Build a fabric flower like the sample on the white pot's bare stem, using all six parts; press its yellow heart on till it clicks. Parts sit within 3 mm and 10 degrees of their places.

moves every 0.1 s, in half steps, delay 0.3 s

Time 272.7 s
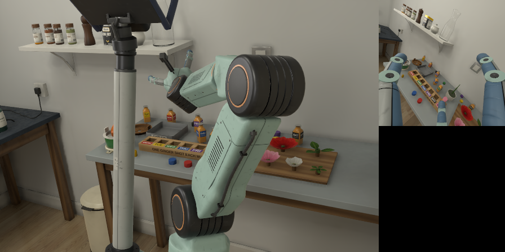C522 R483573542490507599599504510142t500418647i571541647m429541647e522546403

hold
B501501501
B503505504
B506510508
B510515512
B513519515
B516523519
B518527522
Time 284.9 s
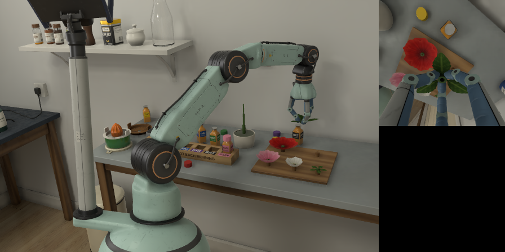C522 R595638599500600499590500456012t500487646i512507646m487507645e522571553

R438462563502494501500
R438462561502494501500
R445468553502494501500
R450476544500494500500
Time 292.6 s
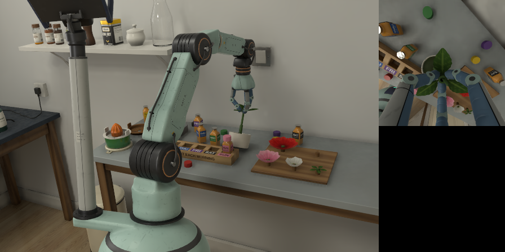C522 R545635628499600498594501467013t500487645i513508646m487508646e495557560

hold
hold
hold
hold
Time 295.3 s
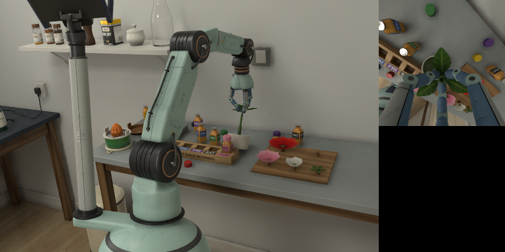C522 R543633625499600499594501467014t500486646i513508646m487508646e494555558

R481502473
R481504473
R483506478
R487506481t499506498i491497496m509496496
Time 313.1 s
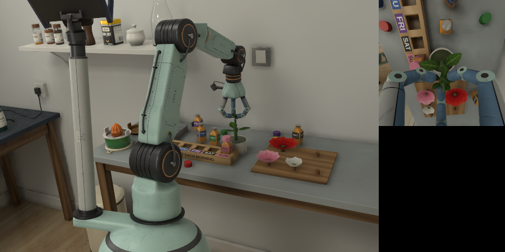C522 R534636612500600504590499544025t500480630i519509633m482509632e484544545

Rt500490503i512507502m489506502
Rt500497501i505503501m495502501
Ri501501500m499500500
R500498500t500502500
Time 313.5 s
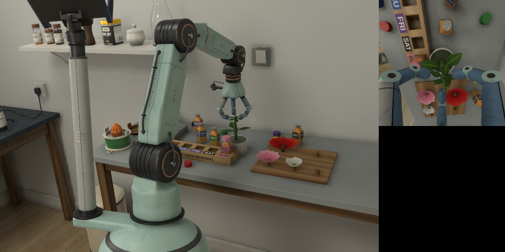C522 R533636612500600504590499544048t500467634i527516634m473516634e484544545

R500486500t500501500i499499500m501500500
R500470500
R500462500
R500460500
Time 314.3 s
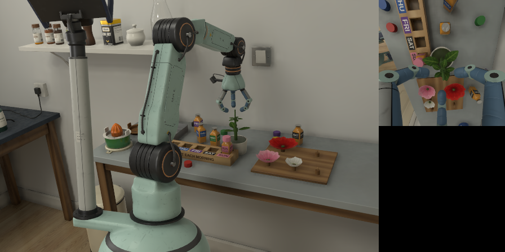C522 R533628612500600504590499544052t500466635i529517635m471517635e482543543

R500474500
hold
hold
hold
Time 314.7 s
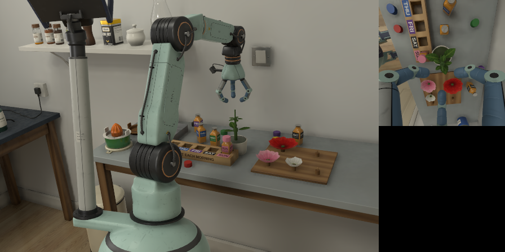C522 R534618612500600504590498544052t500466635i529517635m471517635e481542541

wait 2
Rt500494505i505503505m495503505
Rt500482511i518511512m482510512
Rt500464512i529517512m471517512
Rt500464507i534520506m466519506
Rt500472500i522513501m478513501
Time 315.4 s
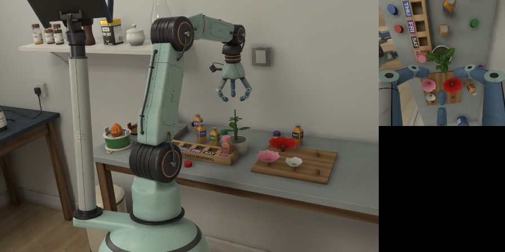C522 R534618612500600504590499544055t500465636i531517636m469518636e481542541

Rt500485498i514508498m486508498
hold
hold
hold
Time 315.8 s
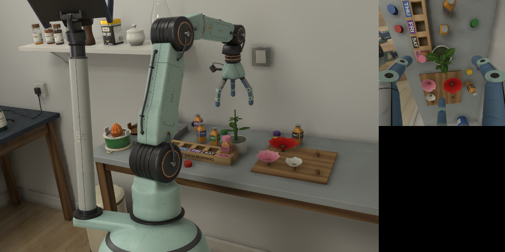C522 R534618612500600504590499544135t500425648i566538648m435538648e481542541

R520502483500502500500t500506500i494497500m506497500
R536504469502506499500t500513500i489494500m511494500
R536504469509516498500t500512500i490494500m511494500
R523502480516526496500t500509500i490494500m510494500
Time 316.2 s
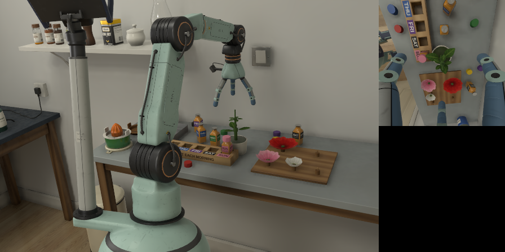C522 R534618612500600504590499544142t500418647i571541646m429541646e481542541

R515502484518532495500t500506500i490494500m510494500
R515504484516532494500t500505500i490494500m510494500
R515506484516532496500t500505500i490494500m510494500
R515506486518532497500t500507500i490494500m510494500
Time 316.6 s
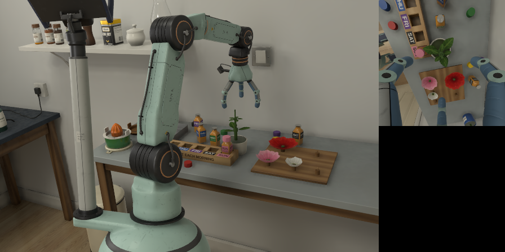C522 R540618606502599510594495533121t500431647i559534647m441534647e481540538

R515506486518532497500t500508500i490494500m510494500
R515508486518532497500t500509500i490494500m510494500
R515510486518532497500t500509500i490494500m510494500
R513510485518532497500t500509500i490494500m510494500
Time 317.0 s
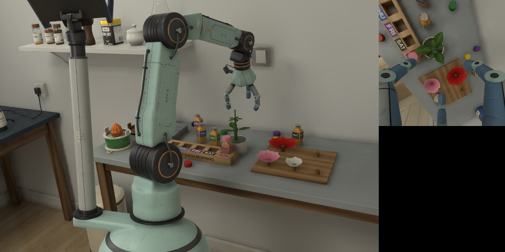C522 R544620603508597521599490508097t500438647i547527647m453527647e477538532

R513512485518534497500t500508500i489494500m510494500
R512512487517532499500t500511500i489494500m510494500
R512514487517532499500t500512500i489494500m511494500
R514514487517532499500t500512500i489494500m511494500
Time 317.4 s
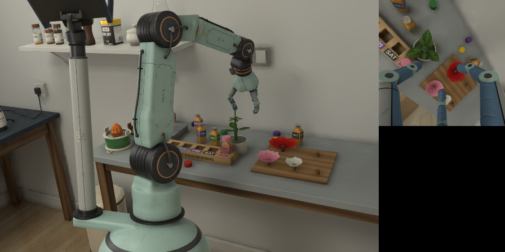C522 R547621600517594531598488483071t500450647i535520647m465520647e473536528

R512516489516532501500t500513500i494496500m509495500
R510518488516532501500t500513500i495497500m505497500
R510520488517532499500t500513500i496498500m503498500
R509522490517532499500t500504499i494496498m506497498
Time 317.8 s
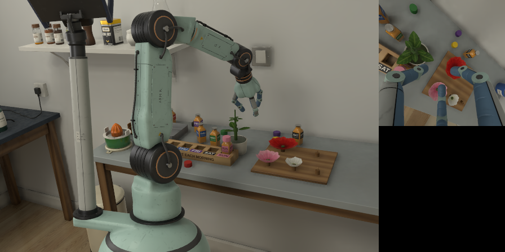C522 R550624598526589538590491458043t500463647i522513647m477513647e470535525

R509522492516532501500t500510495i484491492m516491492
R509524492518532501500t500505498i495497498m505497498
R506524493518532501500t500511496i491495495m508495495
R504526493516532501500t500512495i489494493m510494493
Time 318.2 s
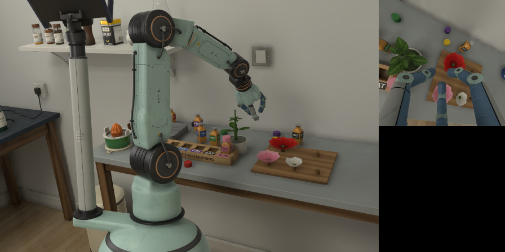C522 R553628595536584542578498437025t500478647i517510647m483510647e468535524

R506526495516532501500t500497503i508505504m492505504
R506528495518532501500
R504528495517532499500
R504530493517532499500
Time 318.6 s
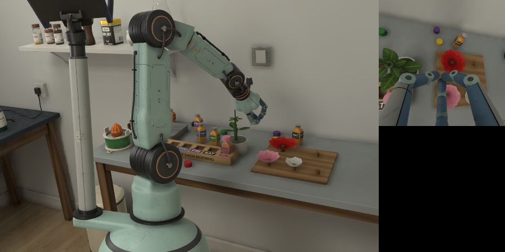C522 R554633594545578543560509421001t500489642i506503641m494503641e468535524

R506530493517532499500
R507530496517532499500
R507530496518532497500
R507532496518532497500
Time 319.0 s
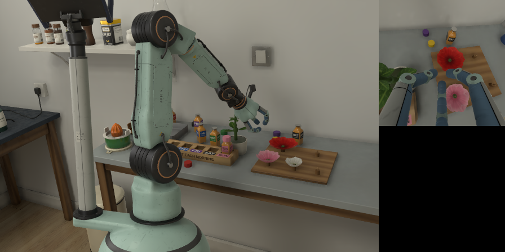C522 R556639593555573541539520410021t500481647i516509647m485509646e471536527

R507532498518530497500
R508532500516528494500
R512536501509518497500
R514538502
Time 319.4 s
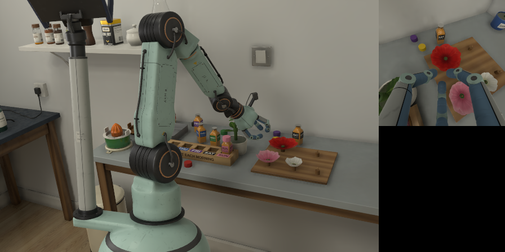C522 R558646592566567535517532407021t500481647i516510647m484510647e475537532

R510526501
hold
hold
hold
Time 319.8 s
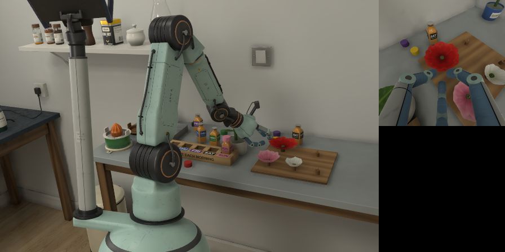C522 R560653592571563531506539408021t500481647i516510647m484510647e481541539

R512512508
R525524514
R529528515
R526524512
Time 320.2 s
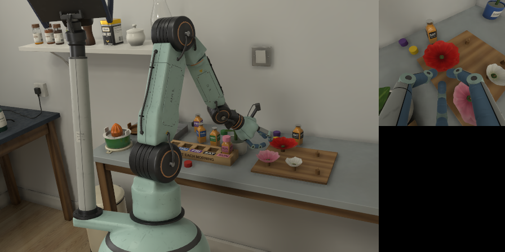C522 R561654592571563531506539408021t500481647i516510647m484510647e482542540

R520520510
R518514510501500498500
R515512506
R513512506
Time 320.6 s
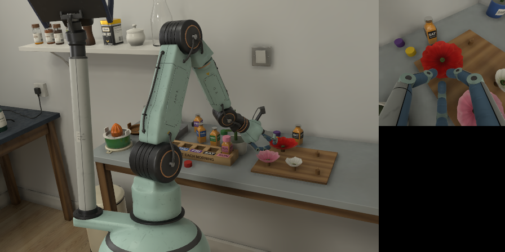C522 R566660594571563531506539408021t500481647i516510647m484510647e488546546

hold
hold
hold
hold
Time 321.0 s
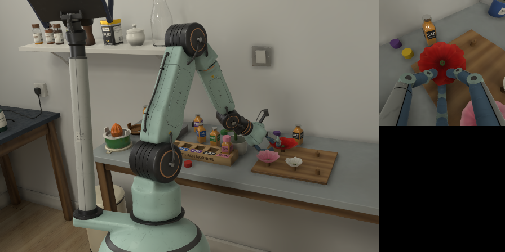C522 R570663596572562531506539408021t500481647i516510647m484510647e491548549

Rt500506500i496497500m504497500
hold
Rt500506500i495497500m504497500
Rt500506500i495497500m505497500
Rt500506500i495497500
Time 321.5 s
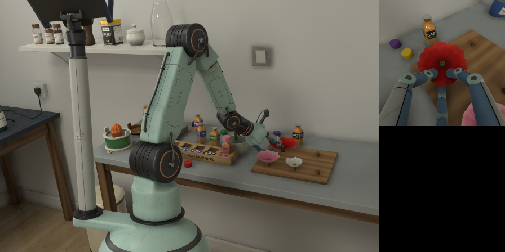C522 R570663596572562531506539408020t500482647i516509647m484509647e492548549

Rt500506500i495497500m505497500
Rt500506499i495497499m501500499
Rt500503499m502499499
Rt500504497i495497496m507496496
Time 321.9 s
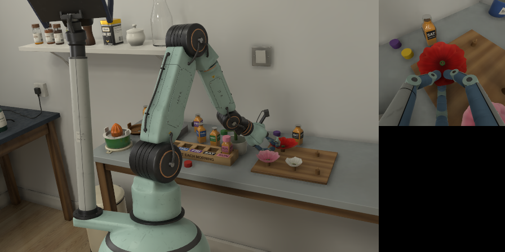C522 R570663596572562531506539408006t500490647i510506647m489506647e492548549

Rt500504497i494497496m508495496
Rt500505497i494497496m508495496
R500492500
R500484500
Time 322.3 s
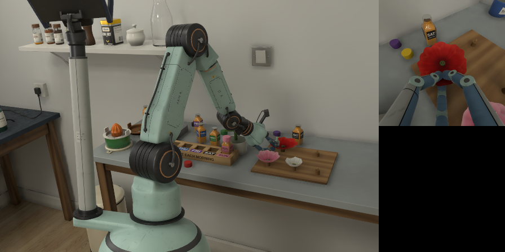C522 R570663596572562531506539408002t500493647i508504647m489506647e492548549

R500476500
R500468500
R501454498
R500446500
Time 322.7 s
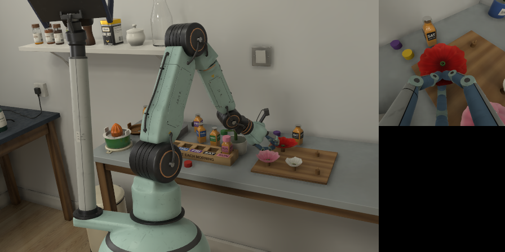C522 R570661596572562531506539408001t500494646i507504646m490505647e491548548

R500462500
hold
hold
hold
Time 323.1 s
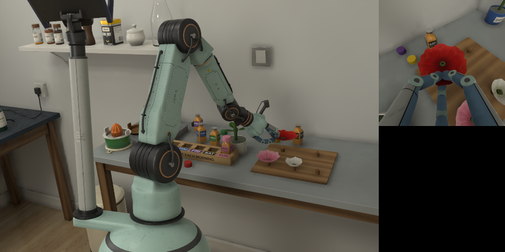C522 R570652596572562531506539408001t500494646i507504646m490505647e486543542

R495468503501502496500
R488438507504502493500
R475422515507502490500
R462420522510502486500
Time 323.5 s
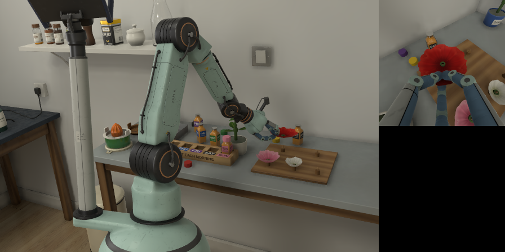C522 R570650596572562531506539408001t500494646i507504646m490505647e485543541

R454418528511502484500
R449420531512502487500
R439426536511502491500
R432440540511498493500
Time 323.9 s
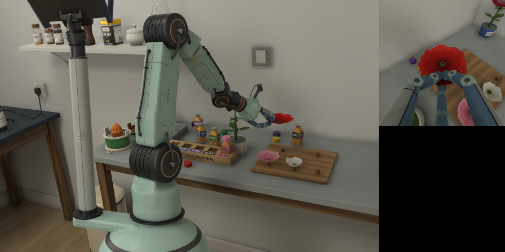C522 R565635599577555533508543410001t500494646i507504646m491505647e476538534

R421458548507496498500
R414474552502496501500
R413492554496494505500
R413504556494494507500
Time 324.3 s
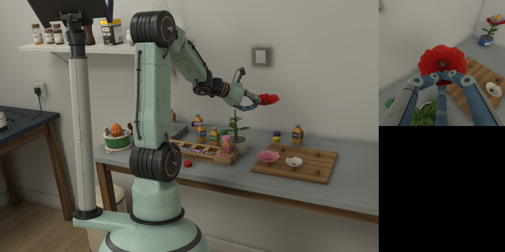C522 R552619607581546536511550414001t500494646i507504646m491505647e469535525

R413512556491496508500
R414514552491496510500
R422514544491496510500
R433510530491498508500
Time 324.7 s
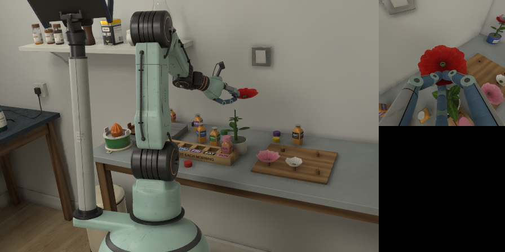C522 R533616619578549538512549414001t500494646i507504646m491505647e468535525

R442508512492498506500
R451506496494498505500
R473502492
hold
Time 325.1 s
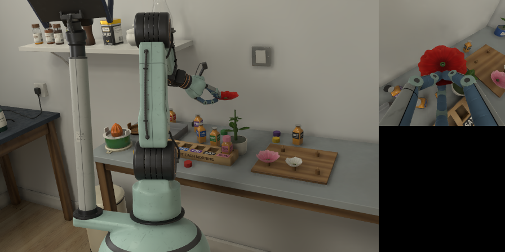C522 R516619628574556536511543411001t500494646i507504646m491505647e468537532

R500500500
hold
R504500495
R520500475
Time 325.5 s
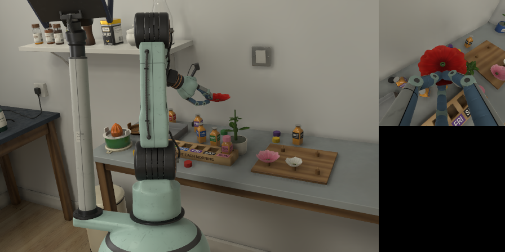C522 R509620627573559535511541410001t500494646i507504646m491505647e468537532

R536498454500498500500
R546496443
R546498443502500499500
R537500453
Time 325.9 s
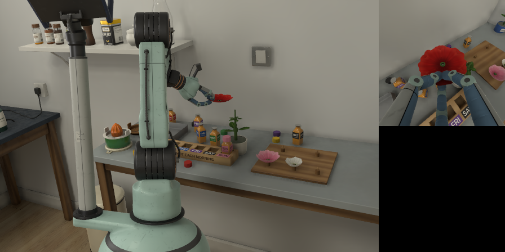C522 R512620624573559536511541410001t500494646i507504646m491505647e468536530

R530498461
R524498469
R518502476499502498500
R513510485
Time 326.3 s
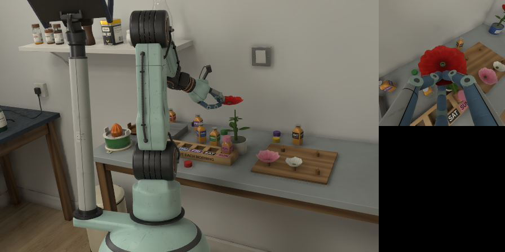C522 R521619613573558537512542410001t500494646i507504646m491505647e468534519

R507514492
R503510497
hold
hold
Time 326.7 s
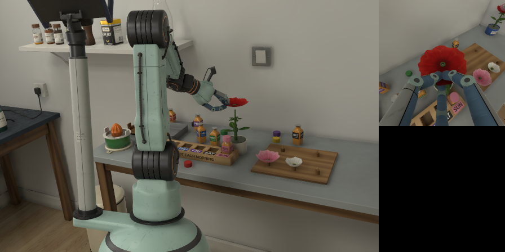C522 R524621608574557536511542410001t500494646i507504646m491505647e467534516

hold
R498504501501500502500
R496510501
R498512501
R500512500
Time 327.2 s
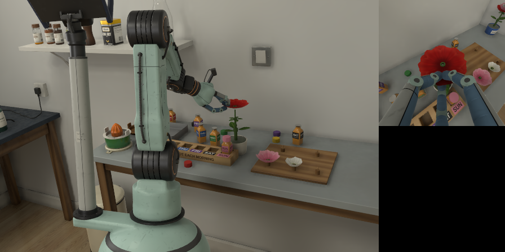C522 R524621608574557536511542410001t500494646i507504646m491505647e467534516

R500516500
R500516500
R500516500
R500514500
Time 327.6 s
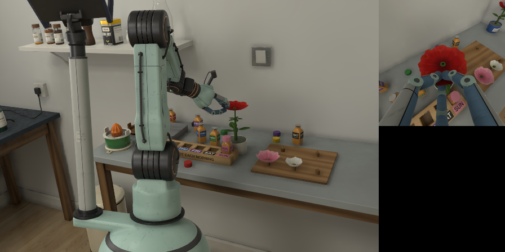C522 R524624608573558536511543410001t500494646i507504646m491505647e467534518

R500510500
hold
hold
hold
